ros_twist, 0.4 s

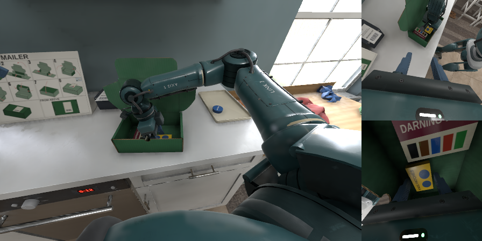R 421 -137 934, -13 -24 -96, 88 -48 0, 60. L 511 166 1210, -8 -64 -76, -99 13 -1, 50. Base. Head -31 40. Camera 103 -43 1296, 66 -39 -64, -51 -86 0

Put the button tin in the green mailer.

right_twist: {linear: {x: -0.002, y: -0.004, z: 0.177}, angular: {x: 0.00, y: 0.00, z: 0.00}}
right_gripper: {position: 0.060}
left_twist: {linear: {x: 0.000, y: 0.000, z: 0.000}, angular: {x: 0.00, y: 0.00, z: 0.00}}
left_gripper: {position: 0.050}
cmd_vel: {linear: {x: 0.000, y: 0.000}, angular: {z: 0.000}}
head: {pan: 0.00, tilt: 0.00}
